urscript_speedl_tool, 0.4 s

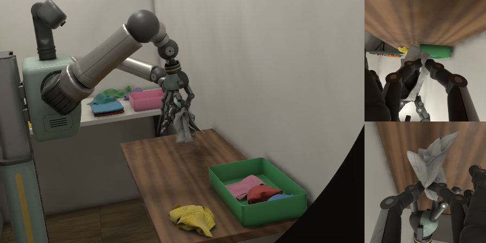R -40 473 1840, 15 99 8, -94 17 -29, 0, tips 0 -9 144, 23 78 145, 0 9 146, -23 77 145. L -39 567 1911, 23 53 -82, 96 0 27, 0, tips 0 8 146, 23 -95 135, 0 -10 149, -23 -93 137. Base. Camera 686, -3 27 96, 100 9 0

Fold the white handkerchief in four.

speedl(in_tool([-0.001, 0.000, 0.001, 0.00, 0.00, 0.00]), a=5) # right
rq_move(255) # right
set_thumb([0.000, 0.000, 0.000]) # right
set_index([0.000, 0.000, 0.000]) # right
set_middle([0.000, 0.000, 0.000]) # right
set_ring([0.000, 0.000, 0.000]) # right
speedl(in_tool([0.014, 0.003, 0.006, 0.00, 0.00, 0.00]), a=5) # left
rq_move(255) # left
set_thumb([0.000, 0.000, 0.000]) # left
set_index([0.000, 0.003, 0.002]) # left
set_middle([0.000, 0.000, 0.000]) # left
set_ring([0.000, 0.000, 0.000]) # left
set_base([0.000, 0.000, 0.000])
